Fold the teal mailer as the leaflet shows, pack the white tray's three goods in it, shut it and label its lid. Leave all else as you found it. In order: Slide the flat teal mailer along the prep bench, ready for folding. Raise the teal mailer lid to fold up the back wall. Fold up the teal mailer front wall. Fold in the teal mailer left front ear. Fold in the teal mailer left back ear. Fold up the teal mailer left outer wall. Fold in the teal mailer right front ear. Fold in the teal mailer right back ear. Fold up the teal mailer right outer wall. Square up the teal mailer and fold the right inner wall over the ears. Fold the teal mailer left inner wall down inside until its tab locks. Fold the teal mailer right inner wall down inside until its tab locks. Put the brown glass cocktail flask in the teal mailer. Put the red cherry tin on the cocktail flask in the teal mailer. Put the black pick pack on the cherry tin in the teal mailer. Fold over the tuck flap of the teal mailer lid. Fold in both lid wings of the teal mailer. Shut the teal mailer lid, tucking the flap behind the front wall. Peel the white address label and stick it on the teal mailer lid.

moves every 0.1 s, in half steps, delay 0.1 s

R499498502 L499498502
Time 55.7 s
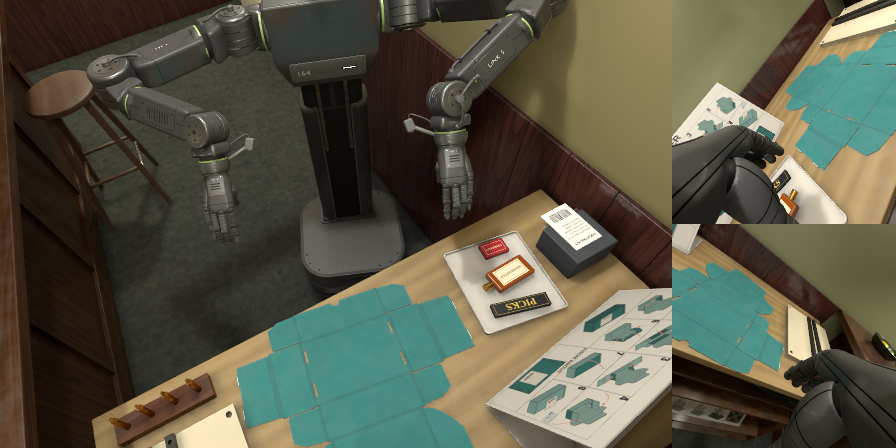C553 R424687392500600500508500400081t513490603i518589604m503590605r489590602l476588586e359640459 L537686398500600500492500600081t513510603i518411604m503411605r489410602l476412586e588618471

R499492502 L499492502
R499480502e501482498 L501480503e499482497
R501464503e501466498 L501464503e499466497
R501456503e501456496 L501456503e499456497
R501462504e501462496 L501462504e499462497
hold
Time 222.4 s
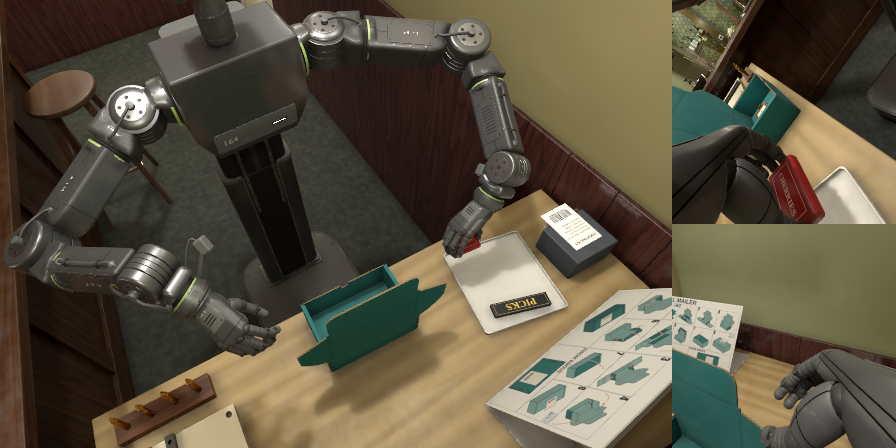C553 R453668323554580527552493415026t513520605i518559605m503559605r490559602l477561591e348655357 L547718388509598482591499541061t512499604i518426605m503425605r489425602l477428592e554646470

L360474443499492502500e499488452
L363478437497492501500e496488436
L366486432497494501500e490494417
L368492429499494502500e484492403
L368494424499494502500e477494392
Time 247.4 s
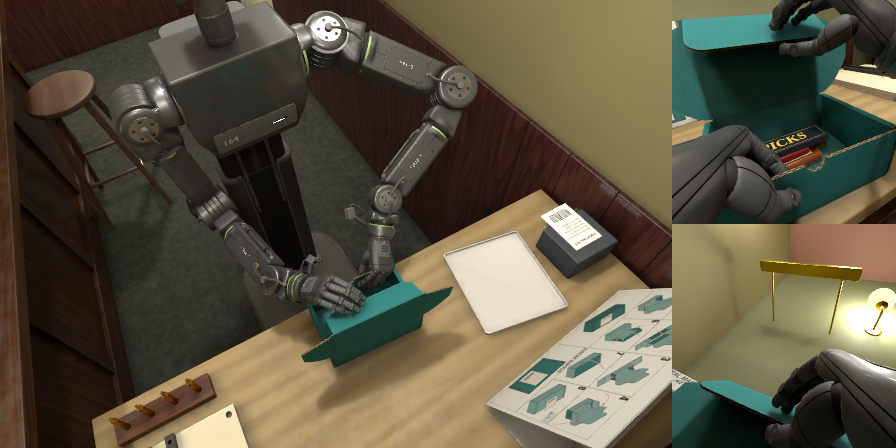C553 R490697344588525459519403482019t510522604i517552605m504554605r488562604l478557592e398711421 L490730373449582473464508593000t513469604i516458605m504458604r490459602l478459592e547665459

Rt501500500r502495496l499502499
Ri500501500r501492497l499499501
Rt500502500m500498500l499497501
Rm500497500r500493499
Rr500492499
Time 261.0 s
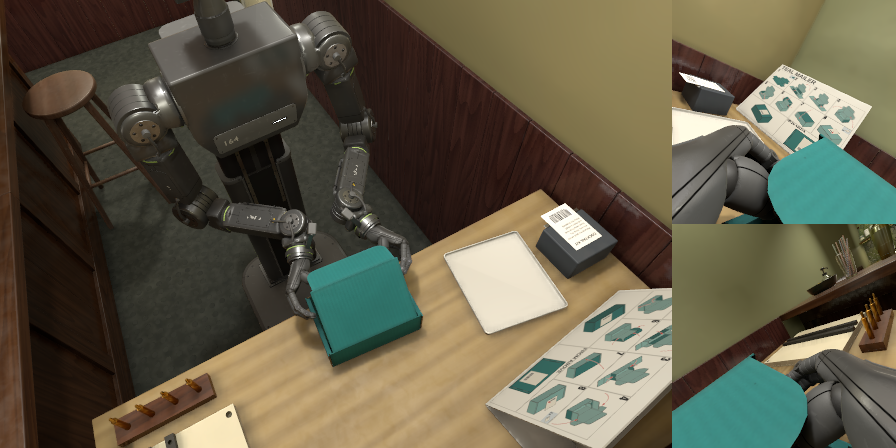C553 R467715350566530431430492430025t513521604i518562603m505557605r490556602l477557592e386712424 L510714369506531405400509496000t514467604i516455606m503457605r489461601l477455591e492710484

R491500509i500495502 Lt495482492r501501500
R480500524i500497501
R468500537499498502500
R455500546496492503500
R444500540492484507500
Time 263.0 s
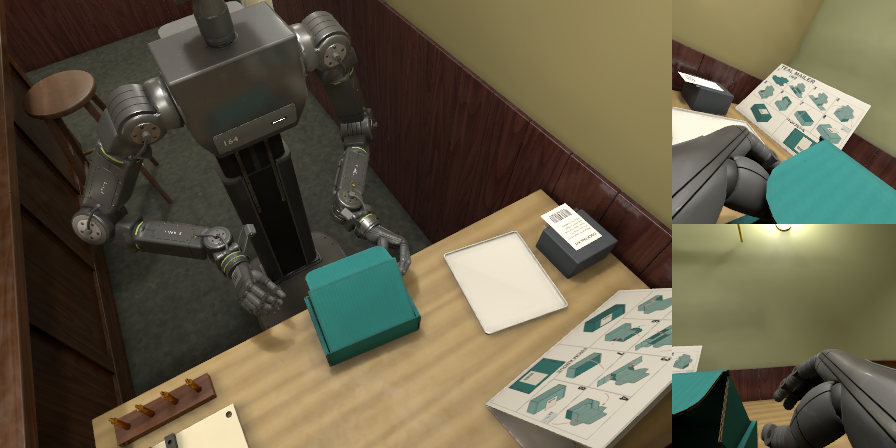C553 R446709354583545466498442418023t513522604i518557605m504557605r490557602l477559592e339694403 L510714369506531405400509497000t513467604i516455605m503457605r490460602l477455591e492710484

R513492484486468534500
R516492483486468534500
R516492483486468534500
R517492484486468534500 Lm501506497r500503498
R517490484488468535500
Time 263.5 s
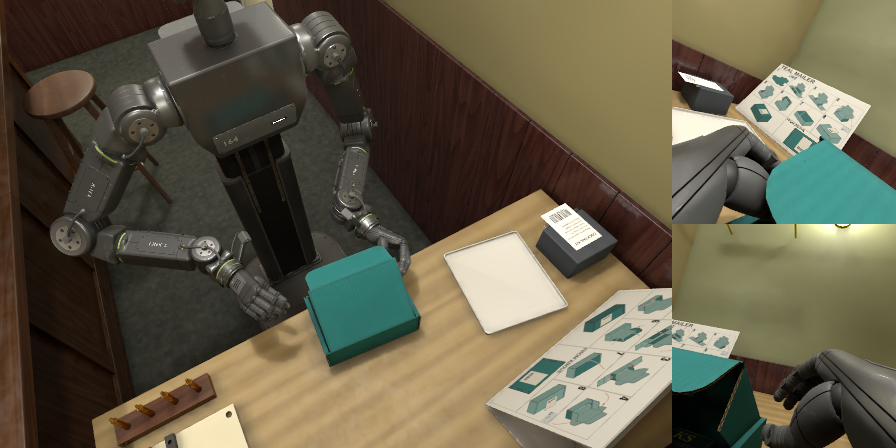C553 R449708351577560478528438427023t513522604i518557605m504557605r490557602l477559592e336686390 L510715369506531405400509497000t513467604i516455605m503457605r490460602l477455591e492710484

R517490484488468535500
R512492486489474528500
R507494492
hold
R500496500498496504500
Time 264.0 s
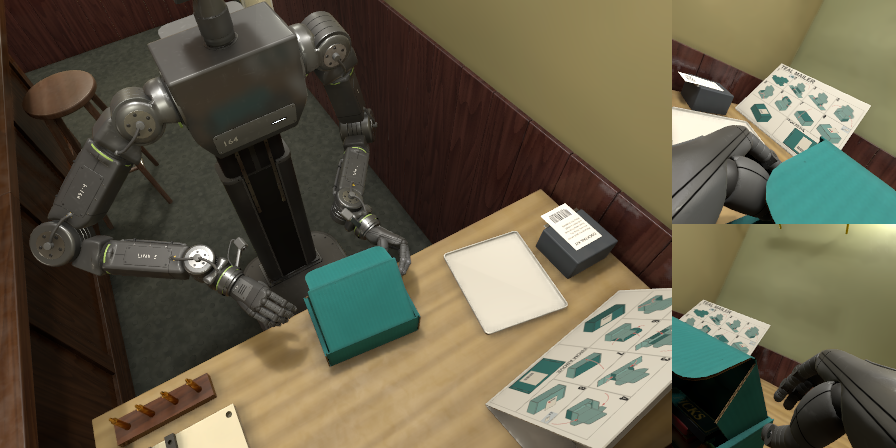C553 R452708348567573486551441438023t513522604i518557605m504557605r490557602l477559592e337676377 L510715369506531405400509497000t513467604i516456605m504457605r489461601l477455591e492710484

hold
hold
R499500502
Rt503502501i500504501m500500501
Rt522512498i501519500m500509503r500505501l500501500
Rt539528488i503542493m499536502r498523502l497508500
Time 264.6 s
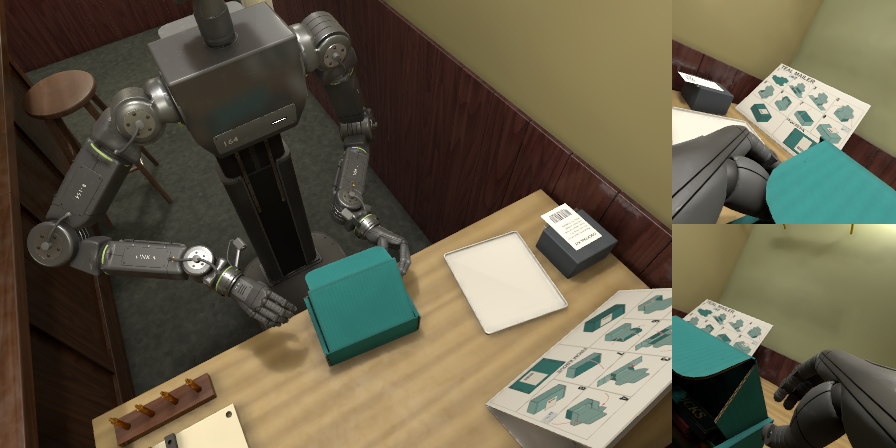C553 R452708348567573486553441439023t513522604i518557605m504557605r490557602l477559592e337675376 L510715369506531405400509497000t513467604i516456605m504457605r489461601l477455591e492710484

Rt540543474i504551483m500559490r497546494l493522496
Rt520550464i503542480m500558480r496555482l491535487
Rt498543466i502524483m501535482l493533484
Rt490526480i501511489m501514489
Rt492511491i501506494m500507493r500507493
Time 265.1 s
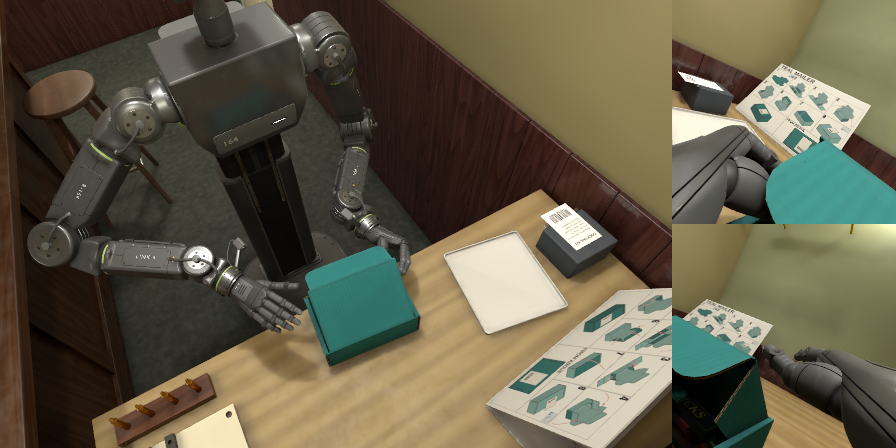C553 R452708348567573486553441439031t557575571i522615588m503622593r486613590l468591582e337675376 L510715369506531405400509497000t513467604i516456605m504457605r489461601l477455591e492710484

Rt494504498r500505495l499504495
R512500499506502506500t497501500l499503496
R531504494516502517500i500500499l499503496
R550508488523504528500t499501500r500501499
R562510486528502536500r500501498
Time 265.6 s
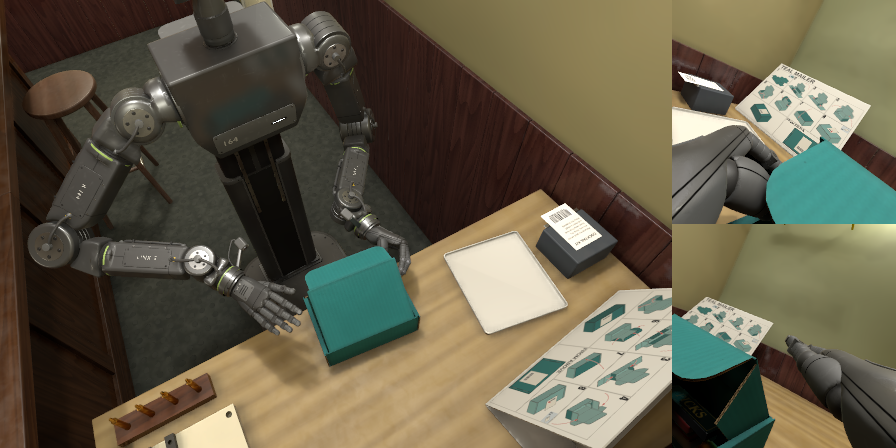C553 R453708348565575488553444437025t547587563i523621582m503629586r485622582l467602572e339675374 L510714369506531405400509497000t513467604i516456605m504457605r489461601l477455591e492710484

R567512486531502539500i500499500e593468416
R568512487532502542500 Lt495481491i501514493
R567512486532502542500i500499500r500501499 L499500502
R567512486532502542500i500503496r500501499
R567510486532502542500 Li502515494
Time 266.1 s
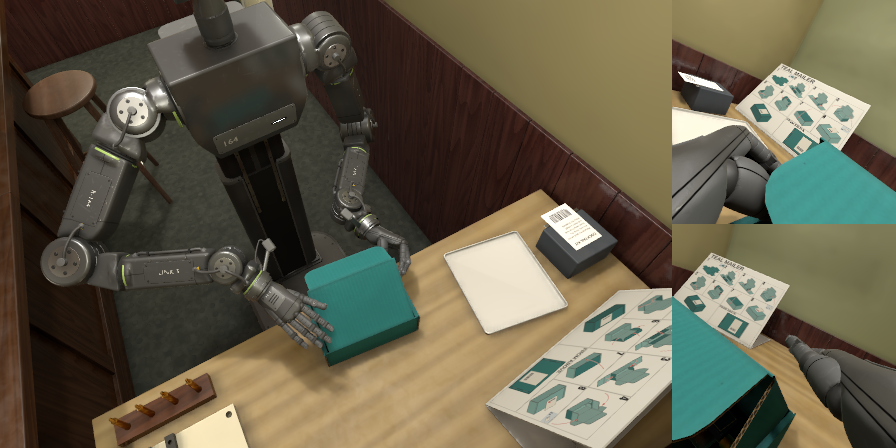C553 R465711345544590503562472427023t547587562i522617586m503629586r485621583l466603571e356670359 L510714369506531405400509497000t512468604i514457605m504457605r489461601l477455591e492710484

R568510487532502542500r500501498
R568512487533502540500
R570512488533502540500 Lt496480491i499511495m499506497r501502499
R575518500528502536500r500501499
R583526520521502529500e630492500
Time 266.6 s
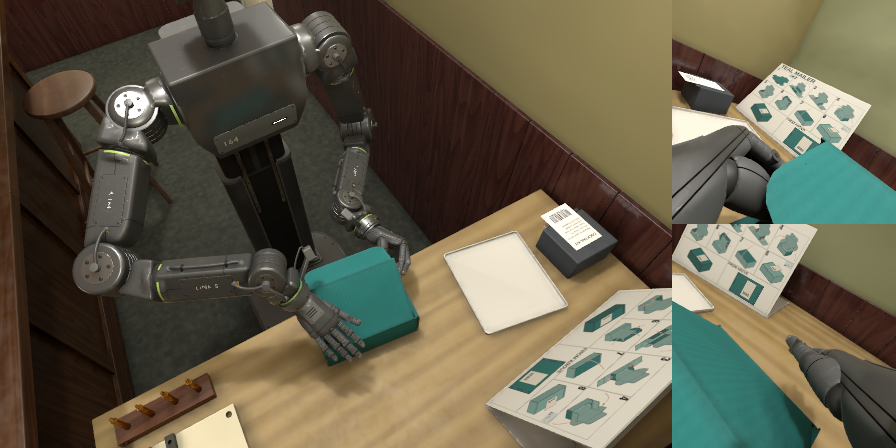C553 R478714342518595524564507424023t547587562i522618585m503629586r486621583l466603571e379665350 L510715369506531405400508496000t512468604i519457606m504458604r489461601l477455591e492710484

R581534539512502520500r500502498e614504512 Lt497480491m500504498
R572542552501502510500r500502498e590516519
R552544555495502502500
R525542550488500496500
R508534536489500494500
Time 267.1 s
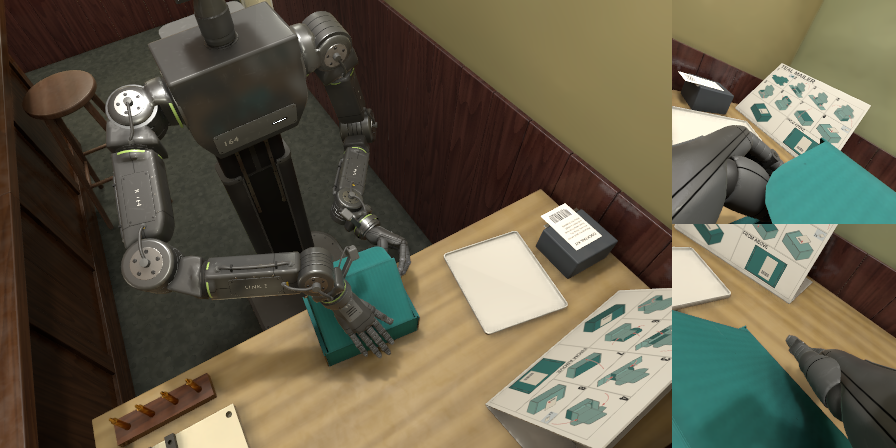C553 R492721348505595532561522424023t547587562i522618585m503629586r485622581l466603571e399665352 L510715369506531405400508497000t512468604i517456605m502458604r490461601l477455591e492710484

R499520522
R499510511496500498500
hold
Li499512494m501503498
hold
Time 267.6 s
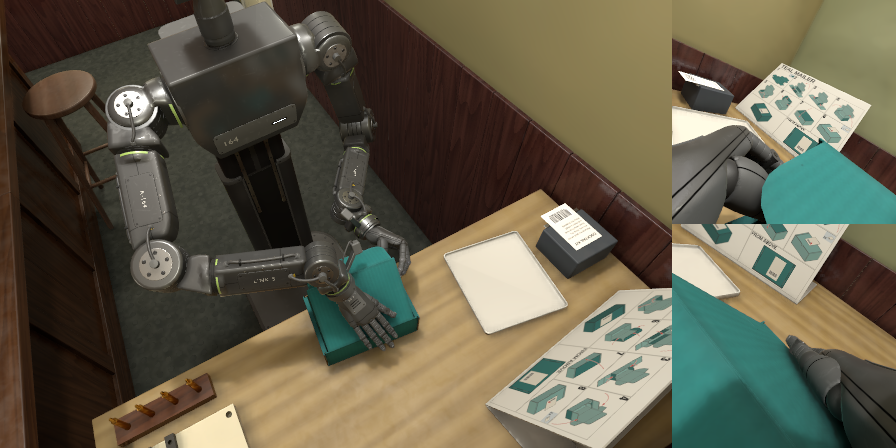C553 R493725352507596528562518424023t547587562i522618585m503629586r486622581l466603571e400668353 L510715369506531405400509497000t511468604i517456605m502458605r490460601l477455591e492710484

R498502504
Lt499480492i502514494
R498502504
Lt500490496i502509496m500502499r500501499
Lt500500499i500500499m500500501r500501500
Lt500501500i500499500m500499500r500499500l500499500
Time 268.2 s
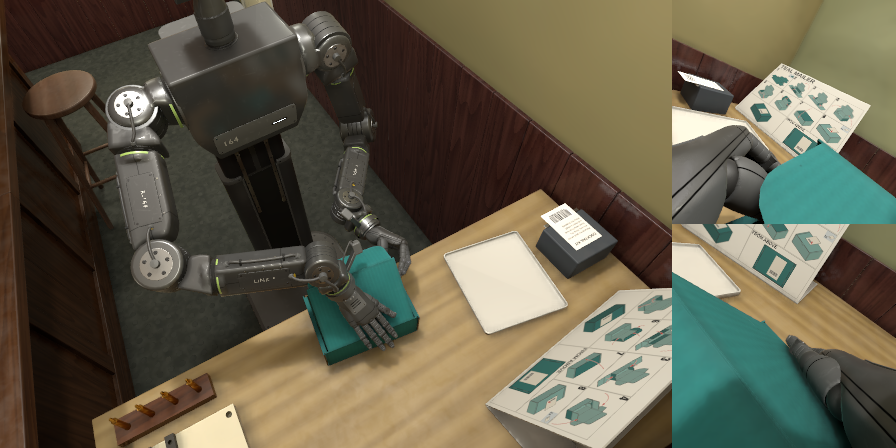C553 R493725352506596528562518424023t547587562i522618585m503629586r486622581l466603571e400668353 L510715369506531405400509497000t511468604i514456605m503457604r489460601l477455591e492710484

Lt500501500i499498500m500498500r500498500l500498500
Lt500501500i499498500m500497499r500497500l500497500
Lt500502500i499497500m500497500r500497500l500496500
Lt501508499i500491500m500490500r500487501l500490500
L499498502500500500500t502510500i502491501
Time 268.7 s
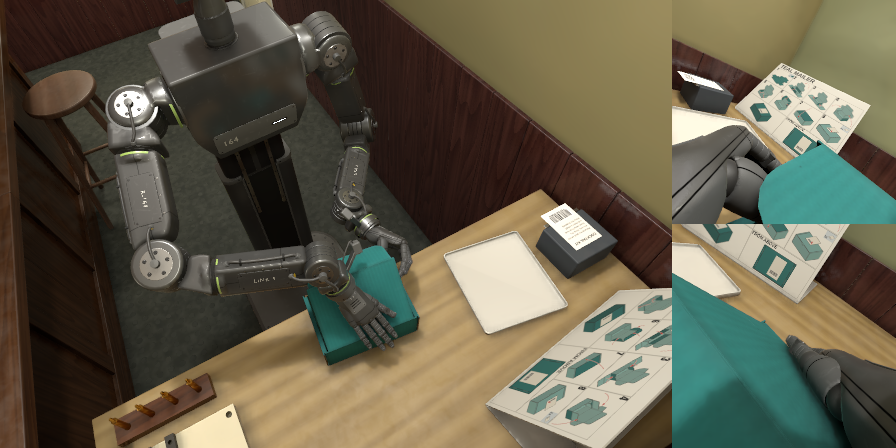C553 R493725352506596528562518424023t547587562i522618585m503629586r486622581l466603571e400668353 L510715369505531405400508497005t510471604i514453605m503454604r489457601l477451591e492710484

Lt502510500m500492501r500489501l500492500
Lt502507500i503497500r500495500
Lm501498501
Lt501501500i502500500
L497500510e508498507
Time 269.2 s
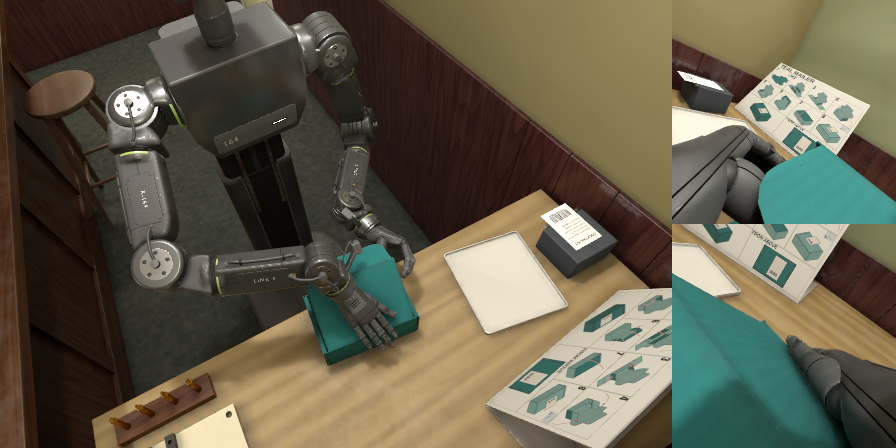C553 R493725352507596528562518423023t547587562i522618585m503629586r486622581l466603571e400668353 L510715369505531405400508497025t513482604i517445605m503444605r489444602l477442591e492710484

L496500525t501499500
L497500544500502500500t500498500
L499500556499506497500t499496501
R496502503496502498500 L506500560499514493500
R495506502490504497500 L516498554498524487500t499497500
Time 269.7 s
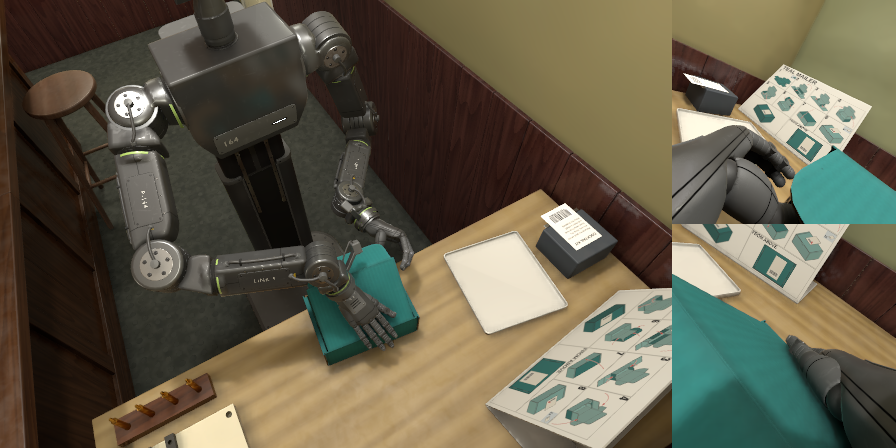C553 R493726352507596528562518423023t547587562i522618585m503629586r486622581l466603571e400669353 L510715375504531405400509499023t513480605i518445605m504444606r489444602l477442591e493708489

R495506502487504495500 L526496548496532482500
L532496542495538479500
L534494539495542479500e566446558
L533494536498542478500e544454553
L523494537498536474500e518464551
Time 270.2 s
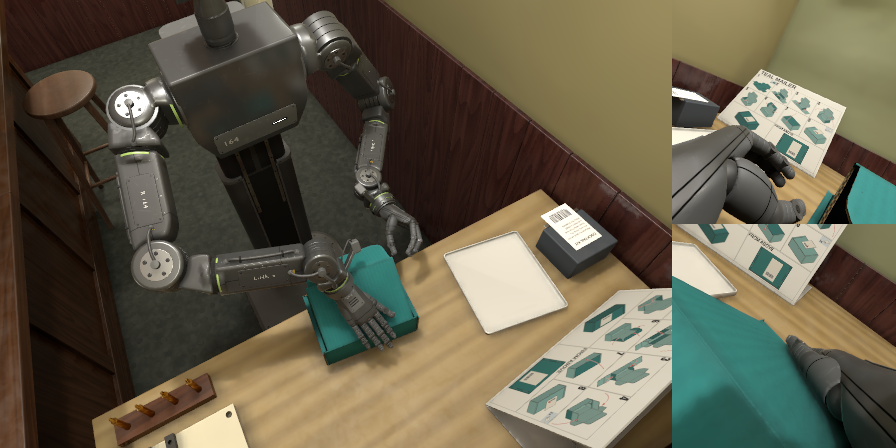C553 R493726352508597522561513422023t547587562i522618585m503629586r486622581l466603571e399670354 L515714384486529405404521521020t512477604i518445605m504444606r489444602l477442591e505700503

L505492541499526463500e496474546
L485488540499520456500e490480540
L469482533502516451500e495482531
L456476519502518451500
L447472505502520451500
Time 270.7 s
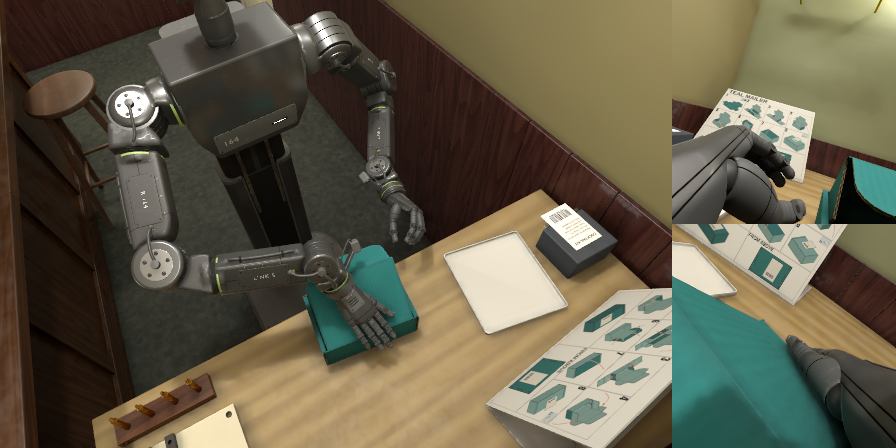C553 R493727352509597522561513422023t547587562i522618585m503629586r486622581l466603571e399670354 L514712391478534409418544536020t512477604i518445605m504444606r489444602l477442591e507694512

L440468493502522451500
L437466486502524454500
L434466483502526454500
L433464482502528454500
L433464482503528452500
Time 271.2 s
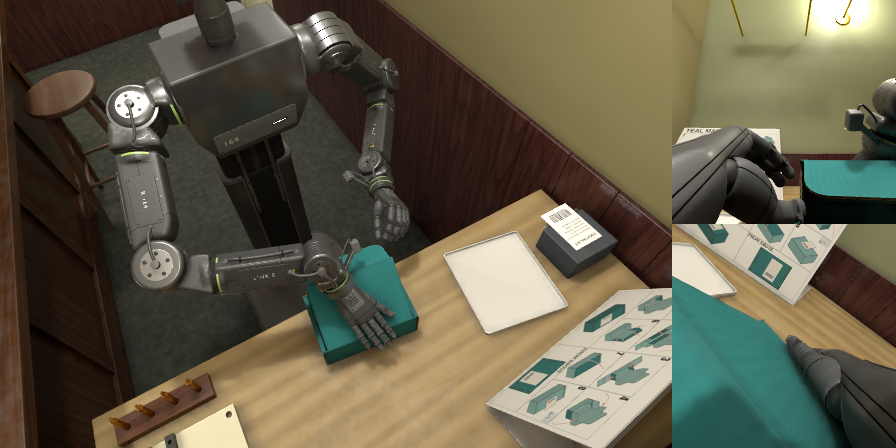C553 R493726352509597522561512422023t547587562i522618585m503629586r486622581l466603571e399670354 L503707390477543413442566548020t512477604i518445605m504444606r489444602l477442591e509692512

L434464480503526452500
L434462480504526454500
L432464479504526454500
L442470485503524461500
hold
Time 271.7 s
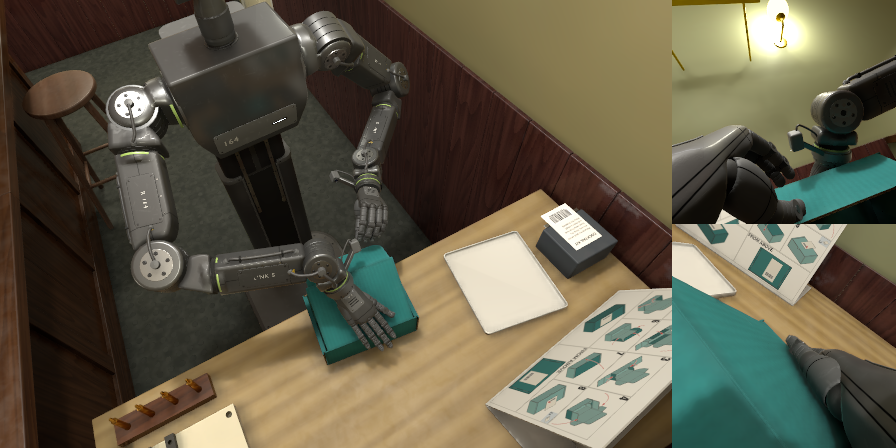C553 R493726352509597522561512421023t547587562i522618585m503629586r486622581l466603571e399670354 L490700386477553418474578557020t512477604i518445605m504444606r489444602l477442591e515692507

hold
hold
hold
L496498503501500498500
hold
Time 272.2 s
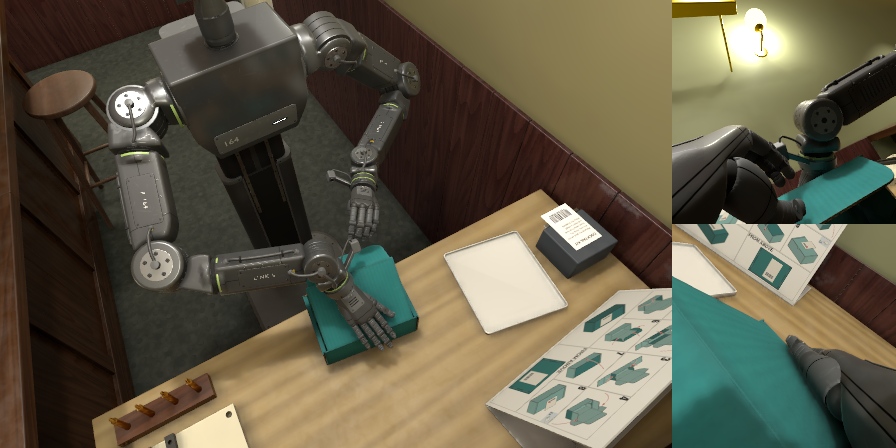C553 R493727352509597522561512422023t547587562i522618585m503629586r486622581l466603571e399670354 L487699385478555420484579559020t512477604i518445605m504444606r489444602l477442591e521690503

L497498501
hold
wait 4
R495498502
hold
hold
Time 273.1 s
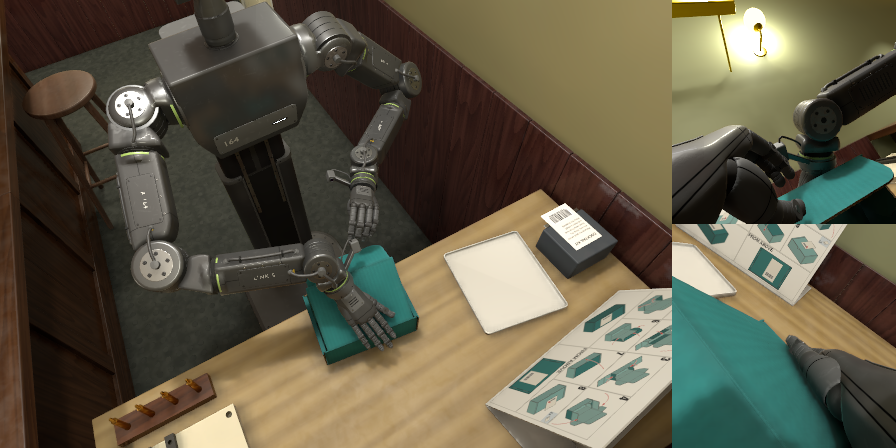C553 R493726352509597522561512422023t547587562i522618585m503629586r486622581l466603571e399670354 L487699385478556420484579559020t512477604i518445605m504444606r489444602l477442591e522690503

R497500501
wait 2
L484504487t500498500i500503500m500503500r500503500l500503500
R496498503501500498500 L470510472t500496500i500506500m500506500r500505500l500505500
R495498504 L457514461t500496500
R495498504503500499500 L455516457t500496500i500506500m500506500r500505500l500505500
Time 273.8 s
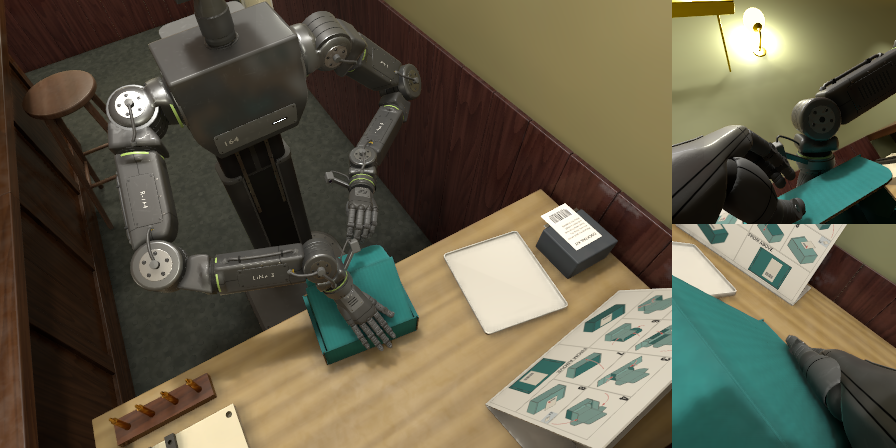C553 R492726352509597522561512422023t547587562i522618585m503629586r486622581l466603571e399670354 L485699383478555420484579559017t513476604i518447606m504447606r489447602l477444592e521691501

R495498504504500500500 L467524464t500496500i500506500m500506500r500505500l500505500
R497498505506500501500 L483532473t500496500i500506500m500506500r500505500
R497500505506500501500 L497538480t500496500i500506499m500506499r500505500l500505500
R496500507505500503500 L504536484t500496500r500505500l500505500e474518493
R496502507505500503500i501502497 L504534484t500496500l500505500e475516491
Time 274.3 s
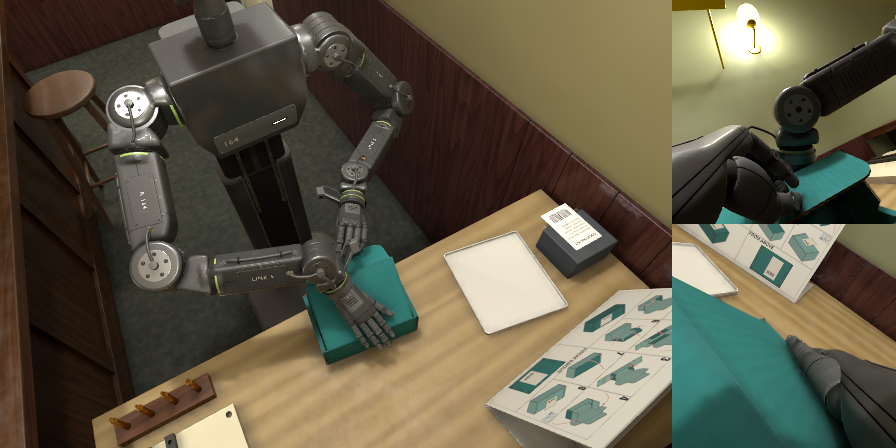C553 R492726353508596525561515422024t547587562i522618584m503629586r486622581l466603571e399670354 L480704376478555420484579559002t513470604i518456606m504456606r489454602l477451592e516698494

R496502507507500504500i501502497 L505532482t500496500i500501500e474516488
R496504507504500502500i501502497 L507534479t500495500e468520487
R496506507500500500500 L507536479t500497499r500501500e459524487
R497512505490500497500i501501497 L504536484t501490496i499506498m500503499e454524493
R497516505483500493500i501501498 L501536494t501489496i499507498m500504499e454520500
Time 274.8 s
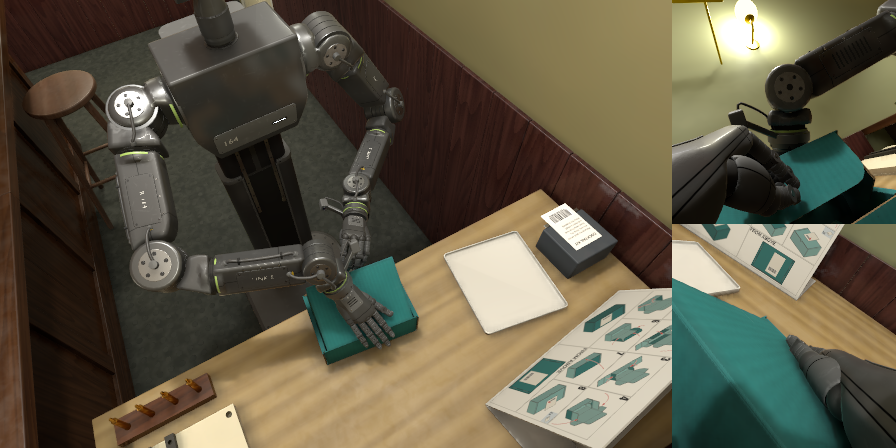C553 R492726354507596528560518422025t547588562i522621581m503629586r486622581l466603571e399670354 L481711373478555420484579559000t513466605i518457606m504458605r489458602l477456592e510702492

R498520504475500491500i501500498 L499536502t500496499i500504499m500502500e470512504
R498522504472500489500t500499501i500498500 L498534508m500501500e489504503
R499526502465500488500i500500498 L495530513t501496499i500503499e507496504
R500528500461498488500i500499499 L493520517t501496499e515492506
R499522502469498490500 L494512515e515492506
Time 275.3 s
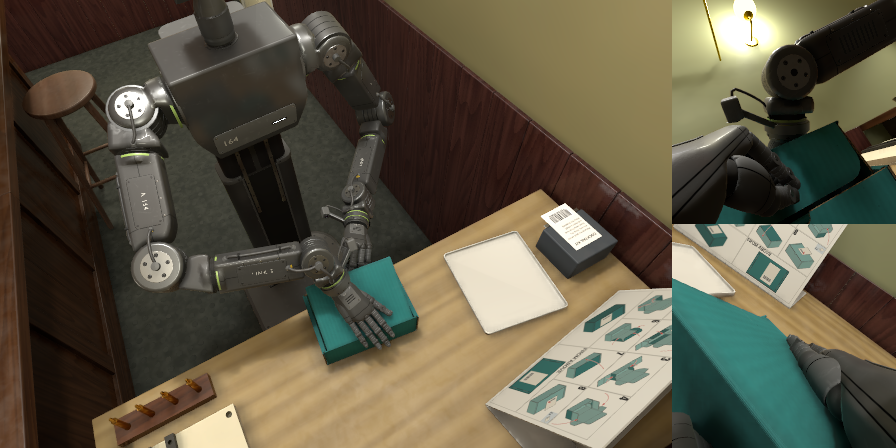C553 R492729353513598513560502420024t547588562i523620582m503629586r486622581l466603571e397673355 L481718372478555420484579559000t512465604i518458605m504459605r490460601l477456592e505704493

Rt499499502i500500501 L494504511500502500500e510496503
Le504498500
hold
R498506504
Rt500499503
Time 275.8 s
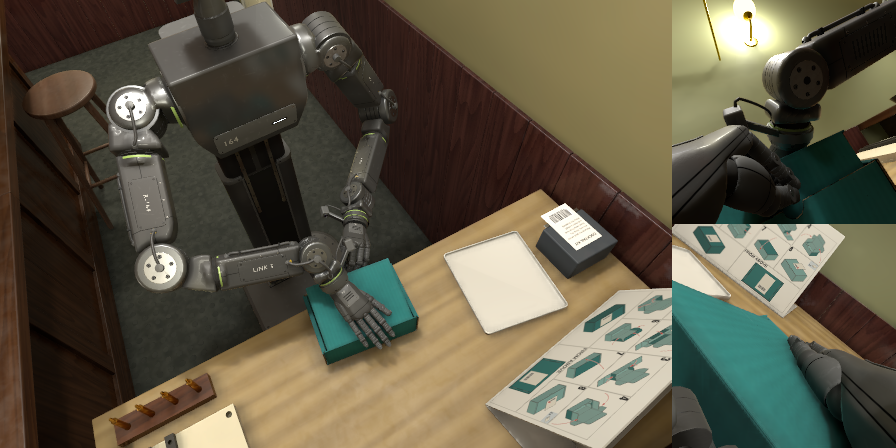C553 R492732352518598500561489421024t545588561i523620581m503629586r486622581l466603571e397676357 L481719374478555420484579559000t512466605i518458605m504459605r490460601l477456592e506703494

hold
hold
Rt501498503 L500500500
hold
Rt502497503
Rt502497503 Li500502499
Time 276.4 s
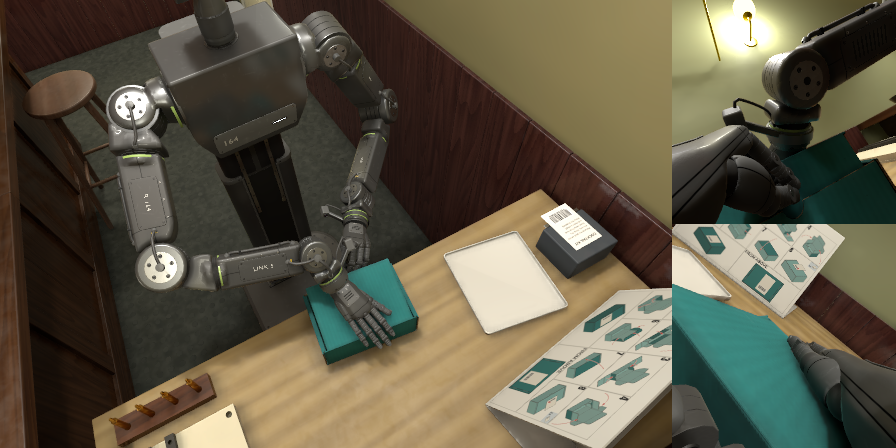C553 R492732353518598500561489421024t546588562i523620581m503629586r486622581l466603571e397676357 L481719374478555420484579559000t512466605i518458605m504459605r490460601l477456592e507703494

hold
Rt502497503
Rt501498503 Lt500497499i500501500
Rt503497503 Li499500500
hold
Rt501498503 Lt501496499i500501500
hold
Lt501496498
Rt502497504
Lt500496499i499503499
Lt500495499
R499508502496500500500 Lt501495499
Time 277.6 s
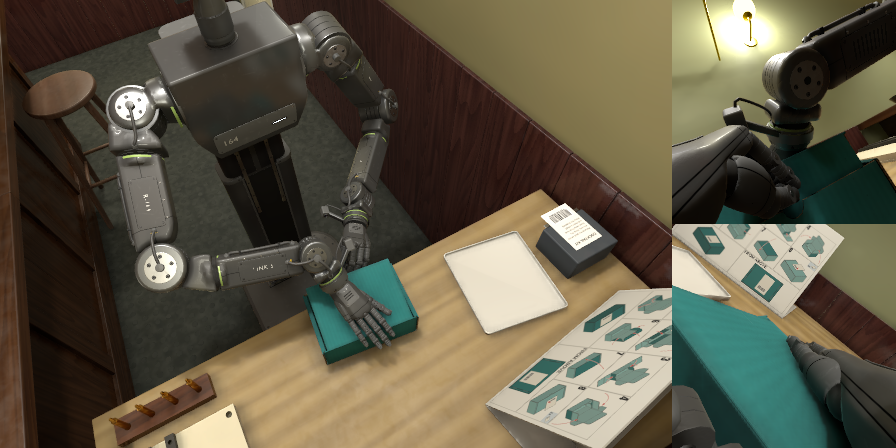C553 R492732352518598500560488421024t546588562i523620581m503629586r486622581l466603571e397676357 L481719374478555420484579559000t512465604i518458606m504459605r490460601l477456592e507703494

R500512500484500496500t503497503
R501514498480498496500 Lt501496499e512496495
R500514500482498495500t503496504 L498498499e541486483
R499512502489498499500 Le572472468
R499512502 Lt501497499i500502499e590462455
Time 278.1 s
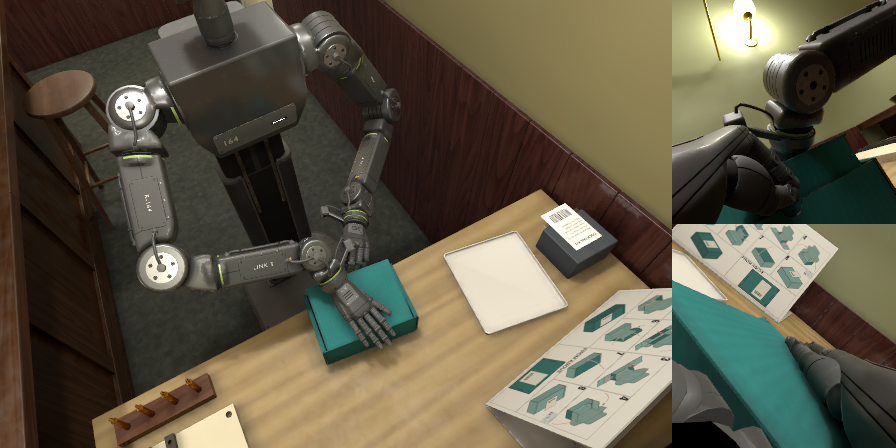C553 R493732352521597493560482422025t546587564i523620581m503629586r486622581l466603571e396677358 L480720374477555420484579559000t512465605i518458606m504459605r490460602l477456592e509702493

Rt503498501 Le595454447
Le594448439
Lt501495498i500503499e588446434
Rt503498501 Le579442429
Le572442425
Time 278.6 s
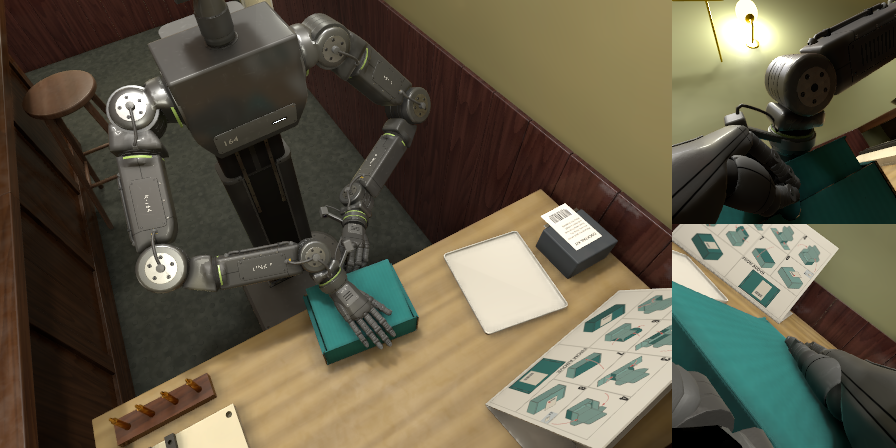C553 R493732352522597494560482422026t547587564i523620581m503629586r486622581l466603571e396677357 L480719374477554419484580558000t512465604i518457606m504459605r490460601l477456592e526694483

Rt502499500 Li499503499e563440421
Le555440419
Le548438415
R499512502483500498500t503498500 L509490514
R501516498473500495500t504498500 L513480534
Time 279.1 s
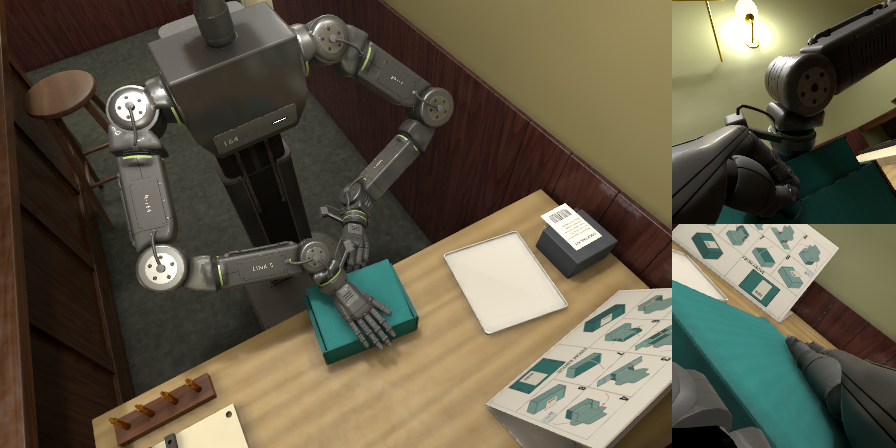C553 R493732351521598494560482422025t547587563i523620581m503629586r486622581l466603571e396677358 L480720374477554419484580558000t512465604i518457606m504459605r490460601l477456592e537684469

R502520496462500491500t504498500e507524517 L530470555
R502522496455500487500t500500501 L548460567
R500504500458500489500 L570454565e544424569
R494472506468498492500 L591454558t501495499e541412575
R478450520480490498500 L604458552e536408576
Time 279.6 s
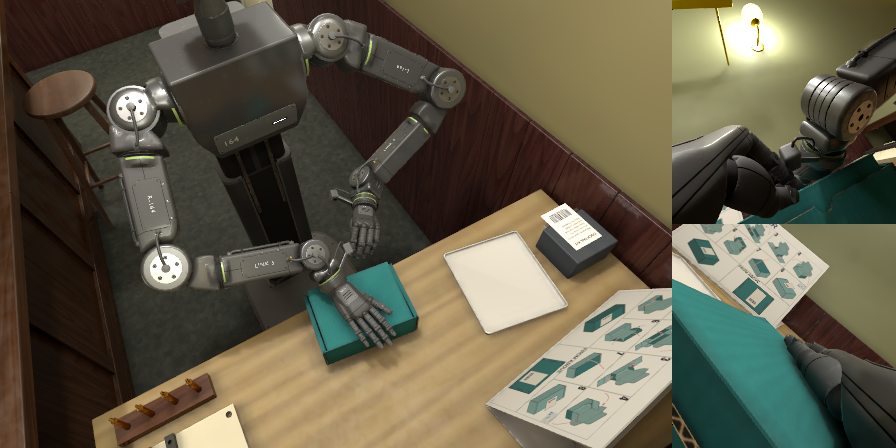C553 R493734350526594479559467427026t548586563i523620581m503629586r486622581l466603571e396679359 L489714385478555419484580559000t512465604i518458605m504459605r489458602l477456592e544674474

R455440537493480508500t499501500 L610462553e527408581
R434448555503470515500 L611460551
R423454567508464518500t499501499 L611460551
R428464561509468516500 L594466544t500497498
R446474546507476513500e458466482 L569474533
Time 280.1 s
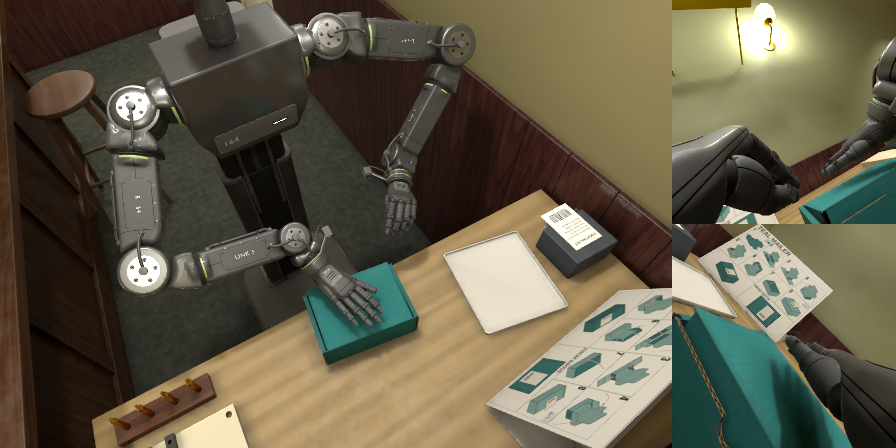C553 R484724358524595480572469438025t547587563i523620581m503629586r486622581l466603571e388675355 L510706395477556420484579559000t512465604i518457606m504459605r489458602l477456592e549656489

R462484532506482510500e474472486 L545484522
R474490522505488507500 L531488514t501496499
R479492518504490505500 L526490512
R479492518504492505500 L522490510e501482507
R480490516503492504500 L521490511e502482501
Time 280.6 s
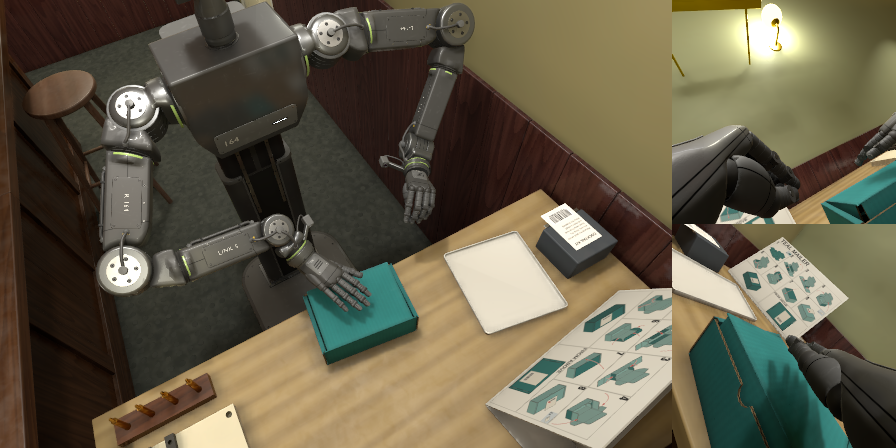C553 R477721364520597486580475445025t547587562i523620581m503629586r486622581l466603571e382670352 L519703398477556420484579559000t512465604i518457606m504459605r489458602l477456592e549649496

R480490516502490505500 L516492509e507476490
R480492516502490505500 L516492509e511472479
R471488525505486507500 L516492509501498498500e513466475
R453482541508478511500 L512494507
R446476546509476514500 L506496506501498498500
